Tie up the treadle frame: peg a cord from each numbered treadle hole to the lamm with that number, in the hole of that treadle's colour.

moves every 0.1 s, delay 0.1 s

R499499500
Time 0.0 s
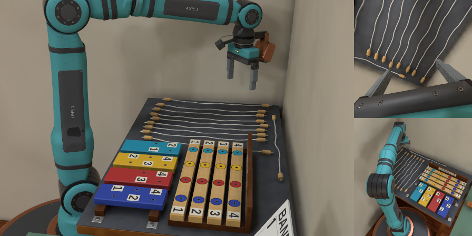C526 R556631585500600500450500587110

B497501500
B489504500
B478508500
B467512500
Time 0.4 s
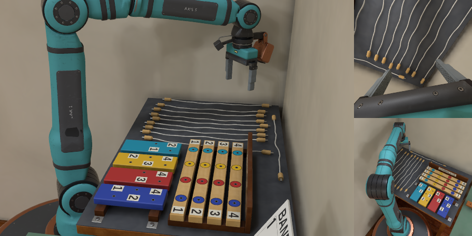C526 R552631584500600500450500587110

B458516501
B450519501
B443521501
B438522500
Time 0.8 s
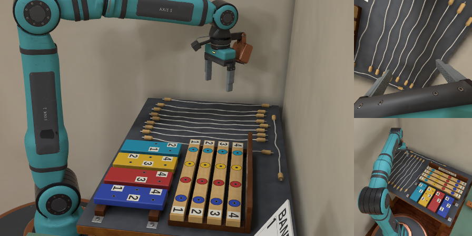C526 R530631581500600500450500587110

B436523500
B436523500
B438523501
B442522501
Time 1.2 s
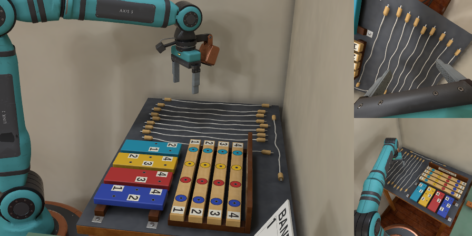C526 R505631577500600500450500587110

B447520501
B455516500
B464513500
B474510500
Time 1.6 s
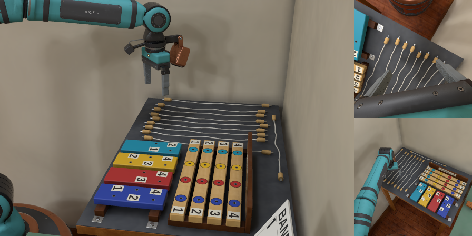C526 R483631573500600500450500586110

B484506501
hold
hold
hold
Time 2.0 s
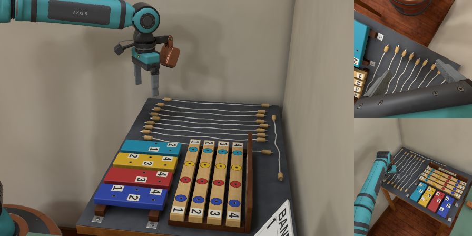C526 R477631573500600500450500586110

hold
hold
hold
hold
R501502493500504501460
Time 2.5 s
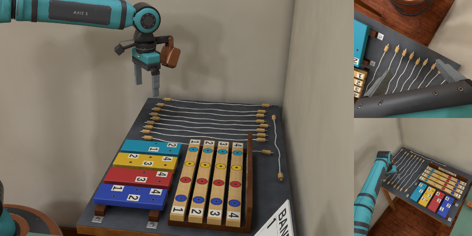C526 R477631573500600500450500586110

R502504486499509502460
R504507478499514503460
R505507475498517503460
R506507472498520504463
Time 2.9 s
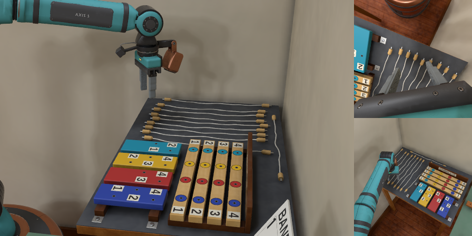C526 R478633566497600499463499593044

R506506471498521504500
R506505470499521504500
R506504470499521504500
R506506471499521505500
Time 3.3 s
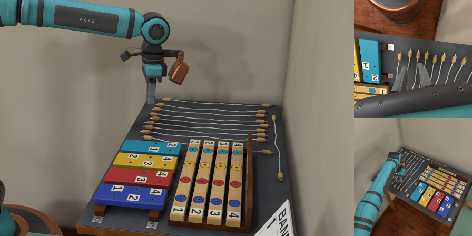C526 R481635556491600500488499599027

R506510472499521505500
R505513475500520504500
R504515477500519504500
R502517483500517503500
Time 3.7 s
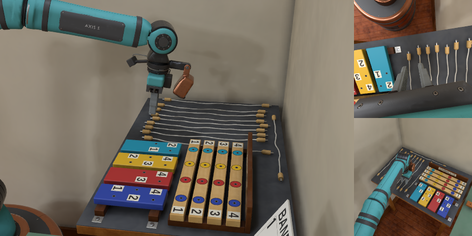C526 R483640546486599503514499599027

R502519489500513503500
R500513495500508501500
hold
hold
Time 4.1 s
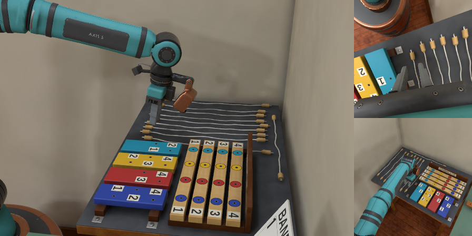C526 R484645543483598505526500597027

hold
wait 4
R498497501
hold
hold
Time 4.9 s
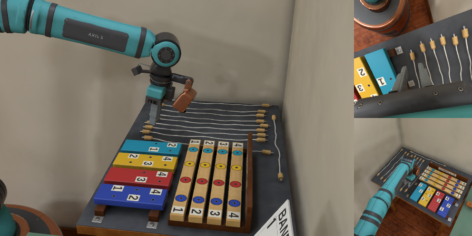C526 R484645543484599505526500597027

hold
R499499500
hold
R497503500
R494511502
R491520503
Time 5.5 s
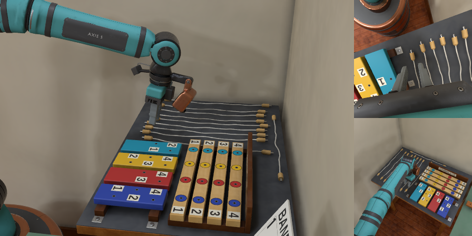C526 R483645543484599505526500597027

R489526503
R489528503500499500500
R491526502
R494521501
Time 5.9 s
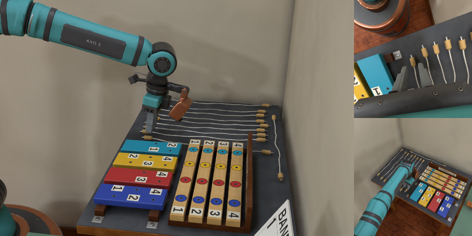C526 R480654544484599505526500597027

R497515500
R498510500
hold
hold
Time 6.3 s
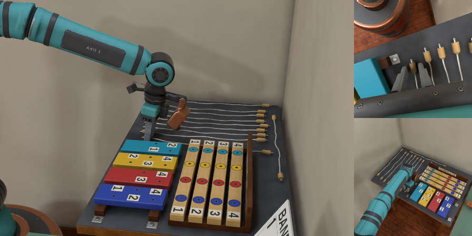C526 R479661545483598505525500597027

hold
R499498500500500500473
hold
hold
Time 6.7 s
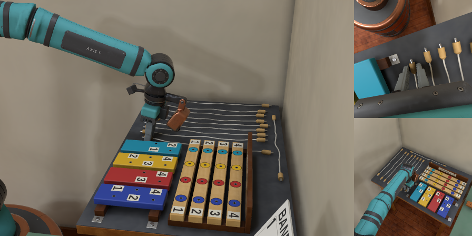C526 R479661544483598505525500597013

R499499501
R499494501
R499486501
R499476500
R499471500
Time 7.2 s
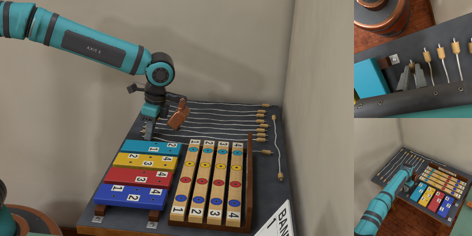C526 R479660545483598505525500597013

R499475500
R499485500
hold
hold
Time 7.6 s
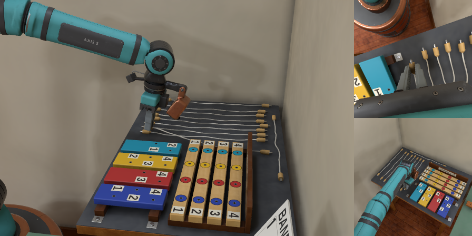C526 R479651545483599505525500597013

hold
R495487502500500499500
R489475503499499497500
R477463507499497495500
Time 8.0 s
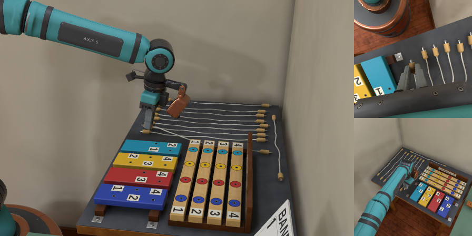C526 R478648545484599504525500597013

R466459511498495493500
R458458514498494492500
R454458515498494492500
R453458516499494492500
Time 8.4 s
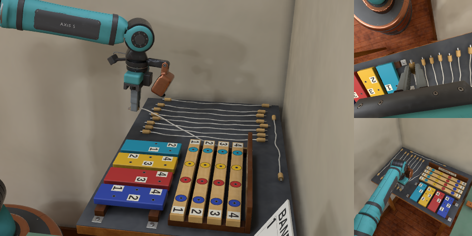C526 R465633549493600501519500598013

R453458516499495491500
R453458515499495491500
R453458515499494491500
R454458515500494492500
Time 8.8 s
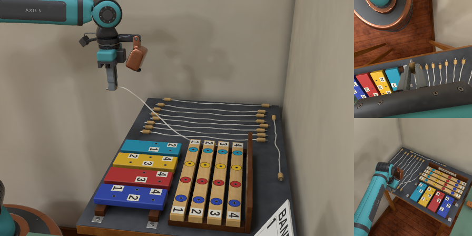C526 R448619555505600499512500599013

R454458515500494492500
R453458514500494492500
R455459511500494491500
R466466495500492488500
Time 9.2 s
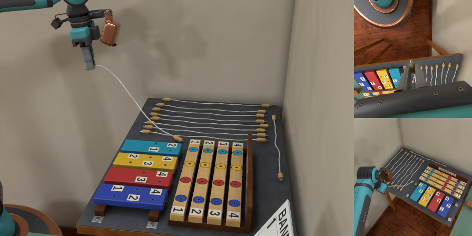C526 R434606560514599499505500600013

R481476477501491486500
R501493461501492487500
R517506453500493489500
R528515449500494490500
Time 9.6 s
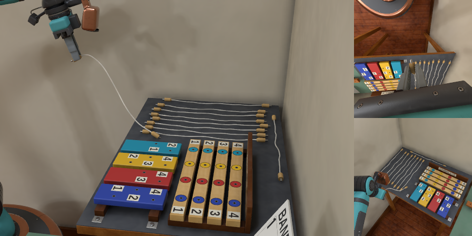C526 R428599552529596503495499600013

R531518448500495491500
R532518448500495491500
R532518448500495491500
R532518447500495491500
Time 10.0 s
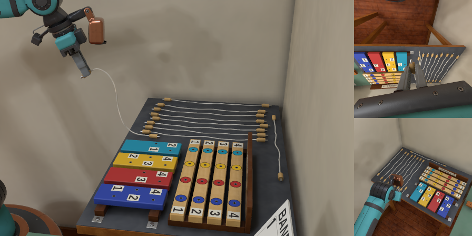C526 R440606532540591506486499599013

R532519446501495491500
R532519446501495491500
R533519445501494490500
R533519445501494490500
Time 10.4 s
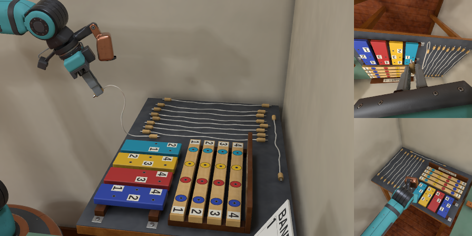C526 R452612513550586511479499598013

R533519445502495491500
R532519446502495491500
R532519446502495491500
R531519446502494491500
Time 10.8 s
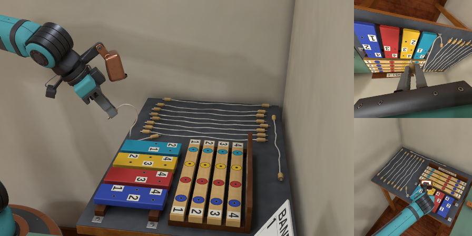C526 R462618496557581516473500596013

R531518446502495491500
R531518446503495491500
R531518447503495491500
R531519448503494492500
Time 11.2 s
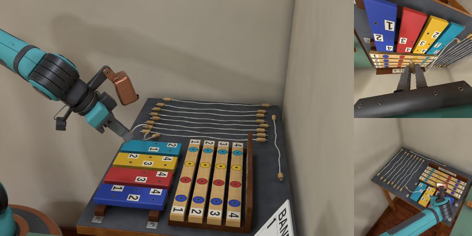C526 R473625477564573523467500594013

R531520449503494492500
R530525456503495492500
R527532466503495492500
R521533480502497494500
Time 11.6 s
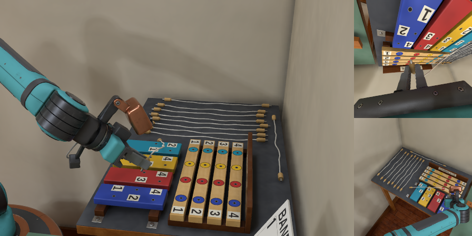C526 R486635458569565531459500591013

R514531493502498496500
R507521500501499498500
hold
hold
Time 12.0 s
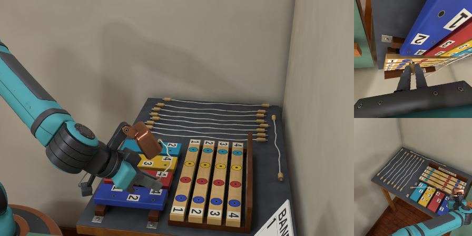C526 R490644456571562534457500590013

hold
hold
R499504500
R499508499
R499511499
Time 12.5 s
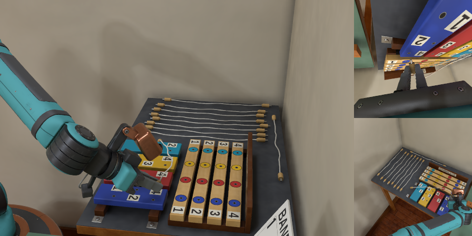C526 R490645456571562534457500590013

R499509499
R499507501
R500504501
R499503501
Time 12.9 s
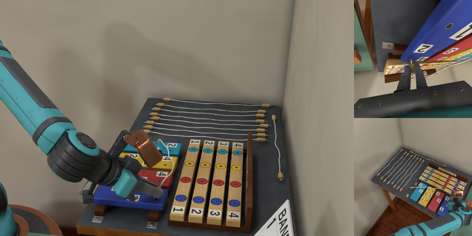C526 R490649456571562534457500590013

R498503500
R497504500
R496502499
R495501499
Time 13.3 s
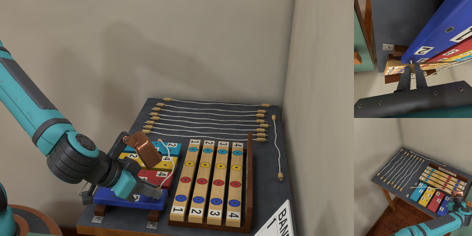C526 R490649455571561534457500590013

R494501498
R493500498
R491500497
R491500497
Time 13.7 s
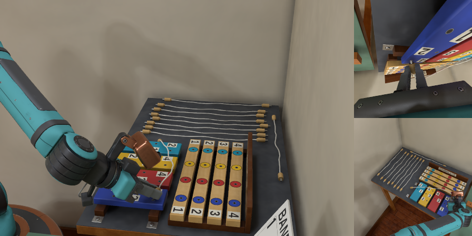C526 R489649455572560534457500590013

R491500497
hold
R497500499
hold
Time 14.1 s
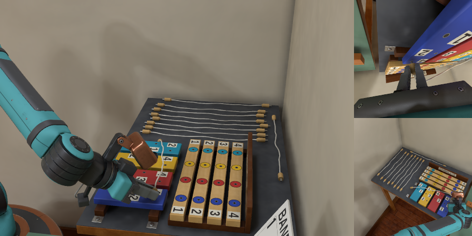C526 R487649454572561534457500590013

hold
hold
R498503500
R498507500
R498510500
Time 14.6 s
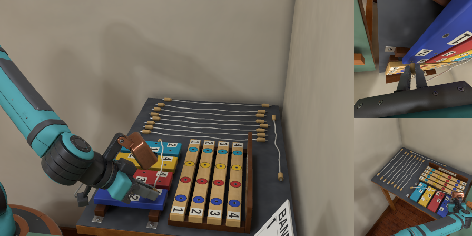C526 R487649454571561534457500590013

R499511500
R500510501
hold
hold
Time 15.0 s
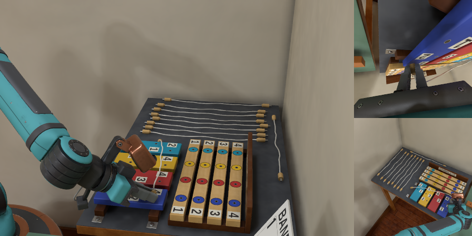C526 R487651454572560534457500590013

R499502501
R499497501
R499496501
hold
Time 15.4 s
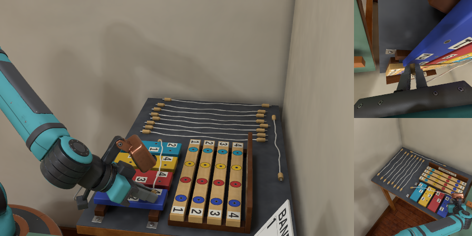C526 R487651454571561534457500590013

hold
R499496501500500499510
R499496500500500499508
hold
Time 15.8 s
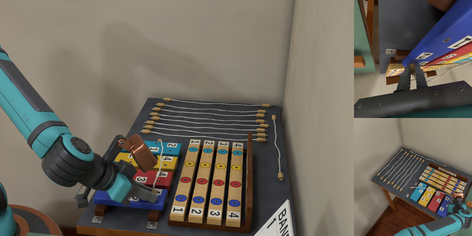C526 R487650454571562534457500590022

R499499500
R498497500
R493488498499503501500
R488477497498507503500
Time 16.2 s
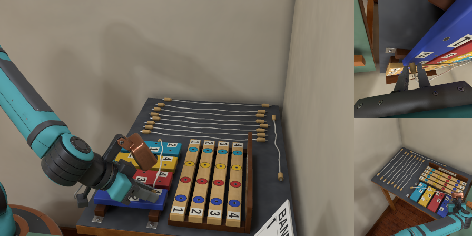C526 R487650454571562534457500590021

R487470503497513506500
R489470511497517508500
R494476520497519510500
R497482525498520510506
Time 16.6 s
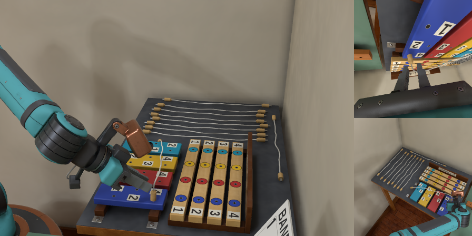C526 R483640456570568520472500596021

R499487528498520511500
R500490529499520510500
R500492530499520510500
R500494531500521510500
